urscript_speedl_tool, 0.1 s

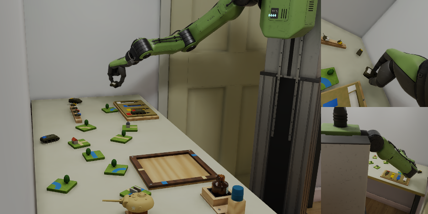R -189 356 1670, -12 95 29, -88 -24 42, 12, tips 14 28 124, 15 65 125, 7 45 63, -10 43 55. Base. Camera 463, 1 27 96, 100 -3 0

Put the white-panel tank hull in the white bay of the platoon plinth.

speedl(in_tool([0.008, -0.002, -0.003, 0.00, 0.00, 0.00]), a=5)
rq_move(255)
set_thumb([0.000, 0.000, 0.000])
set_index([0.000, 0.000, 0.000])
set_middle([0.000, 0.000, 0.000])
set_ring([0.000, 0.000, 0.000])
set_base([-0.027, 0.000, -0.01])
